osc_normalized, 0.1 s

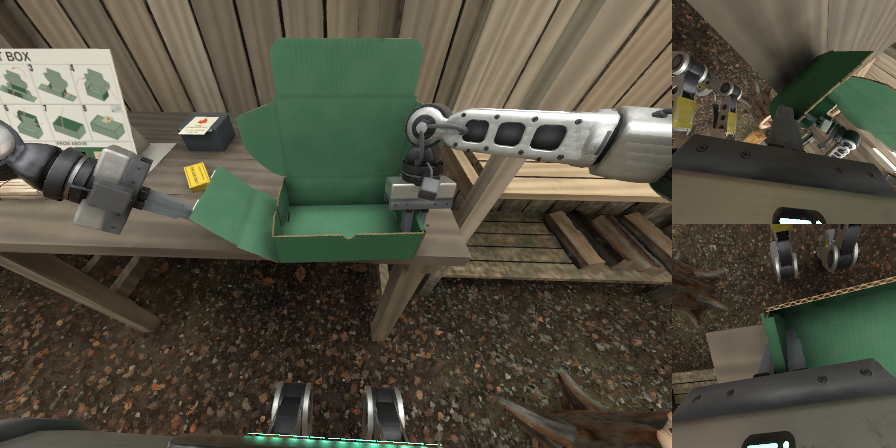R 405 -134 849, -34 -3 -94, -8 100 0, 9. L 372 258 936, 22 -69 -69, 60 -46 65, 0. Base. Head 3 48. Camera 118 4 1207, 66 3 -75, 4 -100 0

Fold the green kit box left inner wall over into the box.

[0.000, 0.000, 0.000, 0.000, 0.000, 0.000, 1.00, 0.000, -0.006, -0.001, -0.008, 0.006, 0.000, 1.00, 0.000, 0.000, 0.000, 0.000, 0.000]
